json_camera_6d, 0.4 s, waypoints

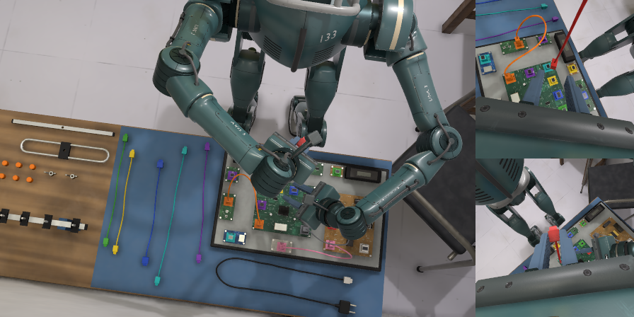R 140 -29 1063, 37 -30 88, 79 60 -13, 17. L 147 91 1265, -56 -28 78, 62 -77 17, 34. Base. Camera 1420, 1 -21 -98
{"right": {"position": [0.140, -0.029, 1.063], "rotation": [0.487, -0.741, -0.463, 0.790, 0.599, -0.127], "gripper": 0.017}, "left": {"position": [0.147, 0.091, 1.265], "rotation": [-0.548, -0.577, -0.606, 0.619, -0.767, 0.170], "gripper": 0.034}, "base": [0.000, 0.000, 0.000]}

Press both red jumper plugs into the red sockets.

{"right": {"position": [0.140, -0.029, 1.063], "rotation": [0.487, -0.741, -0.463, 0.790, 0.599, -0.127], "gripper": 0.000}, "left": {"position": [0.141, 0.089, 1.270], "rotation": [-0.546, -0.585, -0.599, 0.633, -0.757, 0.162], "gripper": 0.034}, "base": [0.000, 0.000, 0.000]}
